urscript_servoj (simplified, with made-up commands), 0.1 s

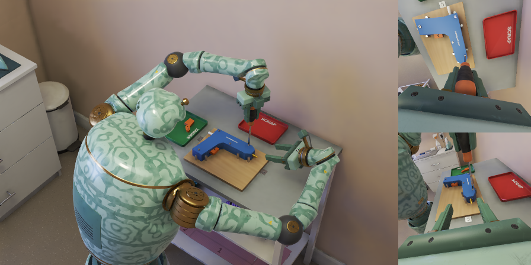R joints 83 45 -53 80 -80 105 -105, 568 -163 119, -25 88 -41, 96 27 -1, 56. L joints 135 -2 -97 61 -103 119 -79, 565 -38 202, -1 0 -100, 98 -19 -1, 29. Torso joints 153. Base. Camera -445 -1040 1514, 43 56 -70, 79 -61 0
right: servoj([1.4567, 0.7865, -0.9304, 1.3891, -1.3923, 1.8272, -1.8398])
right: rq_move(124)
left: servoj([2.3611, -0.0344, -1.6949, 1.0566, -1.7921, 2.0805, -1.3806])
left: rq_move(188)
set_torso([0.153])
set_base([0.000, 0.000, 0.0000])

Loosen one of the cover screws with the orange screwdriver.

right: servoj([1.4570, 0.7856, -0.9309, 1.3882, -1.3928, 1.8271, -1.8398])
left: servoj([2.3651, -0.0257, -1.7137, 1.0795, -1.7654, 2.0500, -1.7560])
left: rq_move(255)
set_base([0.000, 0.000, -0.0004])
